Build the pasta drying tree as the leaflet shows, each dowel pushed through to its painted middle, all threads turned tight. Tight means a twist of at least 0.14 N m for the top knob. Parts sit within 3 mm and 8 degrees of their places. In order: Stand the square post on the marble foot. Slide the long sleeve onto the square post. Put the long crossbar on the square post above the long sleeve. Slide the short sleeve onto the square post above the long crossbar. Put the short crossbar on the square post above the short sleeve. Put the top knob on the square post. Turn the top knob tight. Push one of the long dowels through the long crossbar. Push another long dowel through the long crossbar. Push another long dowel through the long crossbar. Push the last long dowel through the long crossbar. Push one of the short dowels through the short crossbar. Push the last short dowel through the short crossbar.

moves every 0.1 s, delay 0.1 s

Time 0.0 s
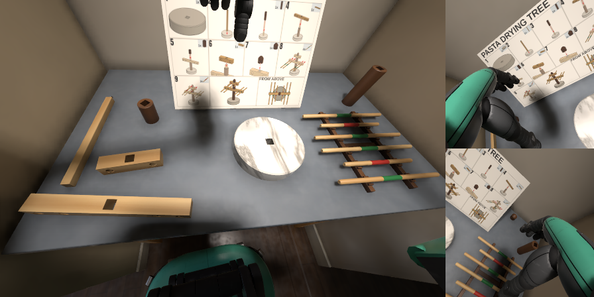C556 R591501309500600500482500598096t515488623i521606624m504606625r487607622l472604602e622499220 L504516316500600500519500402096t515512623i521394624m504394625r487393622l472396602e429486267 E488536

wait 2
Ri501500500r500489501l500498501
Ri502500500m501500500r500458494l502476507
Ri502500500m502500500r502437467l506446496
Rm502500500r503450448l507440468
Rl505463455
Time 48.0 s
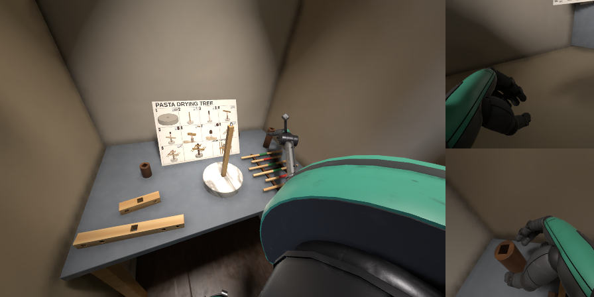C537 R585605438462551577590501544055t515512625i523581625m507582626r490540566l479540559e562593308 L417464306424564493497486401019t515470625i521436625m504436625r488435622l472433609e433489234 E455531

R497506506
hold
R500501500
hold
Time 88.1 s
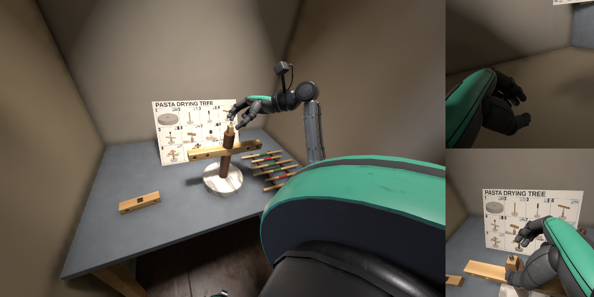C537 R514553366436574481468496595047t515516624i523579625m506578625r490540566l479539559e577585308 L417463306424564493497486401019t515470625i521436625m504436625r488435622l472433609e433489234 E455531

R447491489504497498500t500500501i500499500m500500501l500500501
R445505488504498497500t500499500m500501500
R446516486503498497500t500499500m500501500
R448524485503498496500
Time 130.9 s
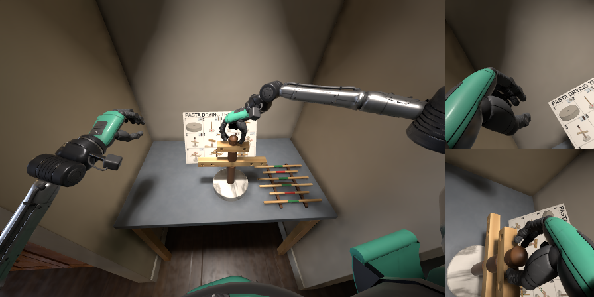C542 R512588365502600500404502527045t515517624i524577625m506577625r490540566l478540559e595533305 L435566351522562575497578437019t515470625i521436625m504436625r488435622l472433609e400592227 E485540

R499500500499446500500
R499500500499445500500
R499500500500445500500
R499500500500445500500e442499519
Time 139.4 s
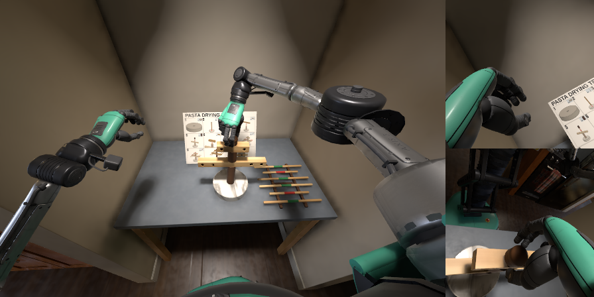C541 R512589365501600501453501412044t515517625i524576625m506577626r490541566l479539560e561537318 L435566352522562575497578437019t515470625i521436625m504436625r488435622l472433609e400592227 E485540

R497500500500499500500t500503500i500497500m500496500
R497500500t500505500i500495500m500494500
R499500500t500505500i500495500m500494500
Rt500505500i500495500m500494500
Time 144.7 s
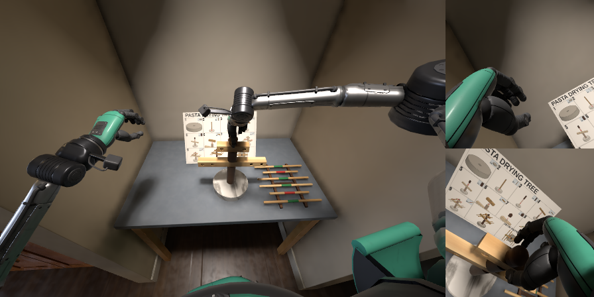C541 R512589365503600500482500598045t515516624i524577626m506577625r490540566l479539559e593525306 L435566351522562575497578437019t515470625i521436625m504436625r488435622l472433609e400592227 E485540

R500499500500452501500
R500499501500455501500
R500499501499456501500
R500499502499456501500
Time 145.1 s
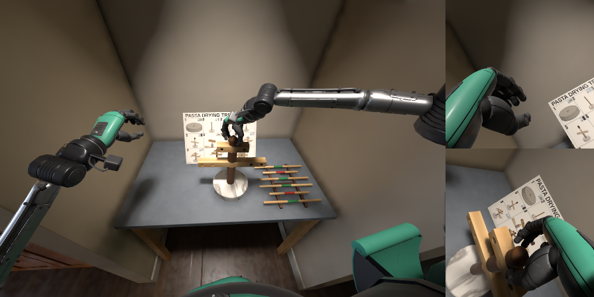C541 R512590365503600501426501567045t515516624i524577626m506577625r490540566l479539559e598528303 L435566352522562575497578437019t515470625i521436625m504436625r488435622l472433609e400592227 E485540

R499499502499453500500
R500500501499450500500
R500500500499447500500
R499500500499446500500
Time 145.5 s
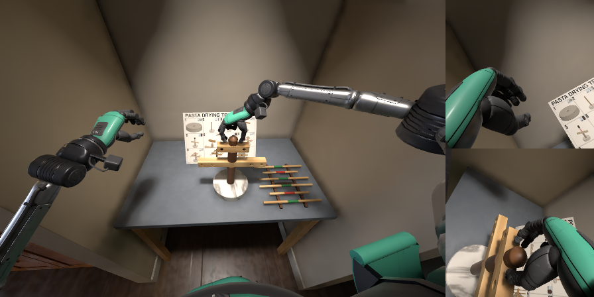C541 R512590365503600501400503507045t515516624i524577626m506577625r490540566l479539559e591534308 L435566352522562575497578437019t515470625i521436625m504436625r488435622l472433609e400592227 E485540

R499500500499445500500
R499500500499445500500
R499500500499445499500e440499518
R499500499500448499500
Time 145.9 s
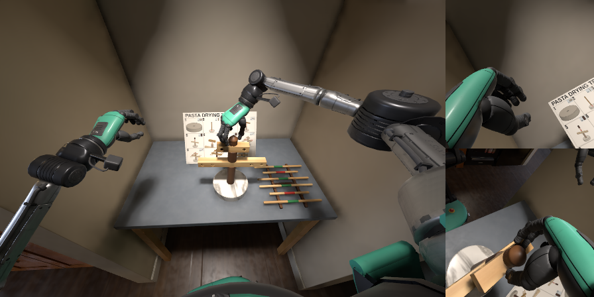C541 R512590365501600501422501437045t515516624i524577626m506577625r490540566l479539559e571537316 L435566352522562575497578437019t515470625i521436625m504436625r488435622l472433609e400592227 E485540

R500499500500465499500
R501498500500484499500
R502499500
hold
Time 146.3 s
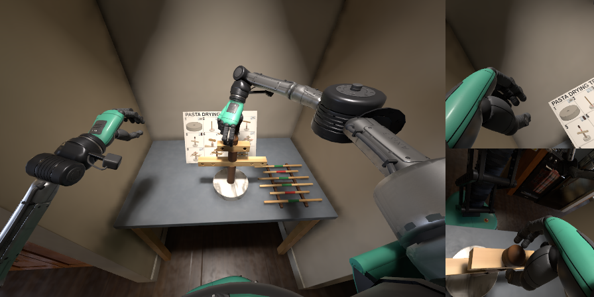C542 R512589365501600500454501411045t515516624i524577626m506577625r490540566l479539559e561536318 L435565351522562575497578437019t515470625i521436625m504436625r488435622l472433609e401592227 E485540

hold
hold
hold
R500500501
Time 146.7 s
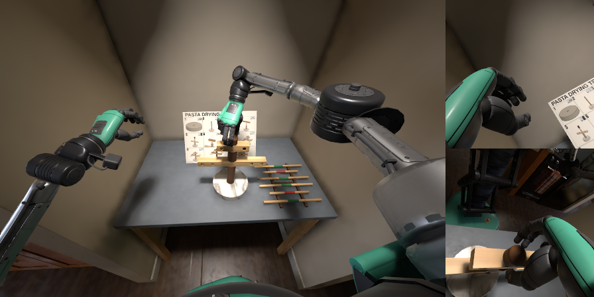C542 R512589365501600501454501411045t515516624i524577626m506577625r490540566l479539559e560536318 L435566351522562575497578437019t515470625i521436625m504436625r488435622l472433609e400592227 E485540

R500500501
hold
hold
hold
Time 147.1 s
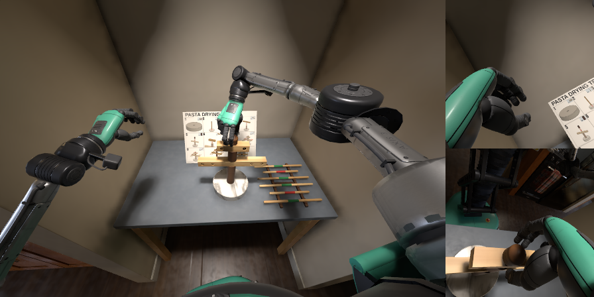C542 R512589365502600501454501411045t515516624i524577626m506577625r490540566l479539559e560536318 L435566351522562575497578437019t515470625i521436625m504436625r488435622l472433609e400592227 E485540

R502500498
R503500496t500503500i500496500m500497500
Rt500505500i500494500m500495500
R501499498t500505500i500494500m500495500
Rt500504500i500494500m500495500
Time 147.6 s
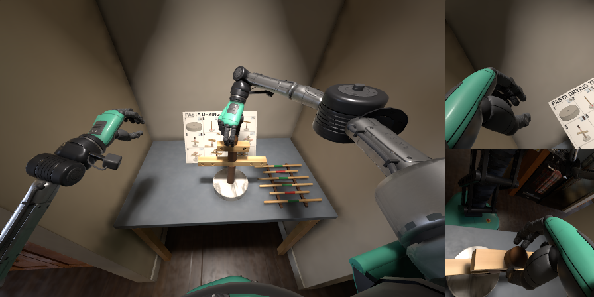C542 R512589364502600501454502411038t515520624i524572626m506573625r490540566l479539559e562536318 L435565351522562575497578437019t515470625i521436625m504436625r488435622l472433609e400592227 E485540

Rt500504500i500494500m500495500
R500500500t500504500i500494500m500495500
Rt500501500i500494500m500495500
Ri499498500m500499500
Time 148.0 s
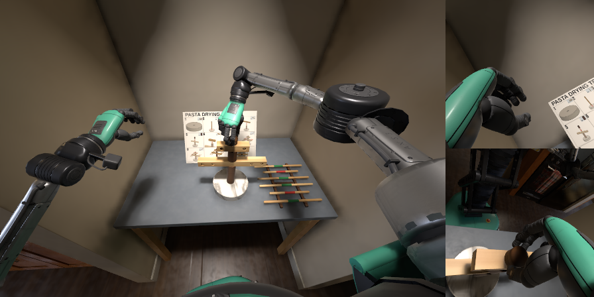C542 R512589364502600501454501411030t515522625i524566626m506568626r490540566l479539559e562536318 L435566351522562575497578437019t515470625i521436625m504436625r488435622l472433609e400592227 E485540

Rt500512498i499495498m500496498r500500499l500500499
Rt502522495i498492497m500493497r500500497l500500498
R500500500500504500500t502528491i498488495m500489495l501500497
R500499500500521500500t502526492i498487496r500500497e523497496
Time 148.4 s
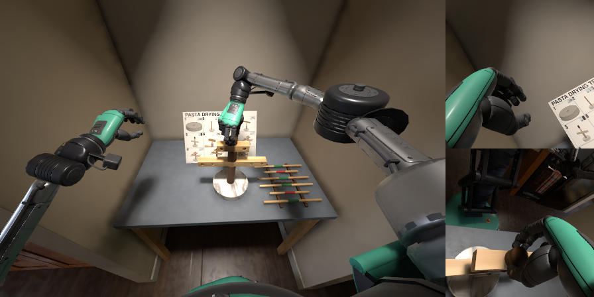C542 R512589364502600501453502412027t515524624i524565625m506567625r490540564l479539557e563536318 L435566351522562575497578437019t515470625i521436625m504436625r488435622l472433609e400592227 E485540

R500499500501540500500t502526492i498486496m500487495r500500497l501501497
R502499500501552501500r500500497
R502499499501555501500t503526492r500500497l500500498e558497480
R501499499501556501500t504526492r500500497l500500498
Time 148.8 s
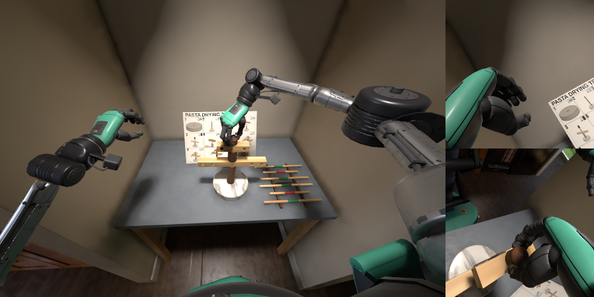C542 R512589364503600501410503456026t514524624i524564625m507567625r490540560l479540554e581535313 L435566351522562575497578437019t515470625i521436625m504436625r488435622l472433609e400592227 E485540

R500499499501555501500e545488476
R500499500501553501500
R500499500501551501500m499487495r499501498l500501499
R500499499501548501500
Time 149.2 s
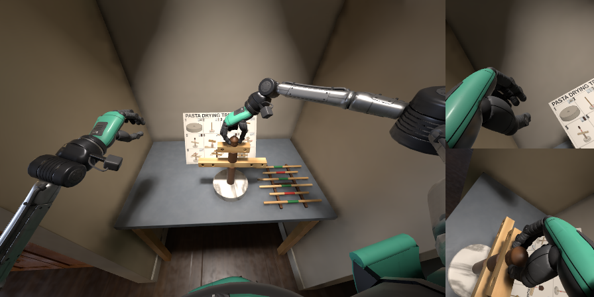C541 R512590365503600500404503528026t514524624i524564625m507567625r490540558l479540552e596532305 L435567352522562575497578437019t515470625i521436625m504436625r488435622l472433609e401592226 E485540

R500499499501546501500
R500499499501544501500t505526492r500502499l500501499
R499499499501545500500
R499500500501546500500
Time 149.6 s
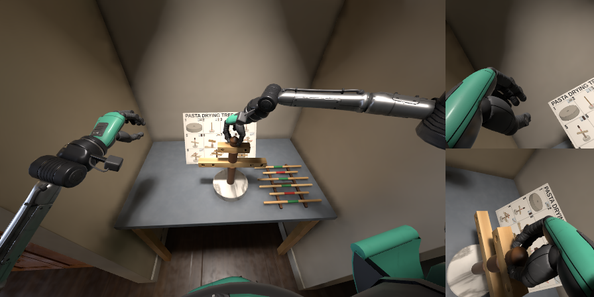C541 R512590364502600500438501578026t515524624i524564625m506566625r490542556l478541551e599528302 L435567352522562575497578437019t515470625i521436625m504436625r488435622l472433609e400592226 E485540

R499500500501549500500
R500500500501552500500
R500500500501555499500
R500500500500555499500e459497522
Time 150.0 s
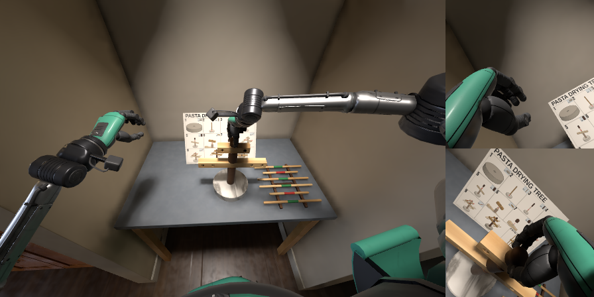C541 R512590365501600501503499600026t515524624i524564625m506566625r490542556l478541551e590527308 L435567352522562575497578437019t515470625i521436625m504436625r488435622l472433609e400592226 E485540

R499500500500555500500
R500500500500555499500e451495518
R500499500500556499500
R500500500500553499500t503522494i499489497m499490497e453500511
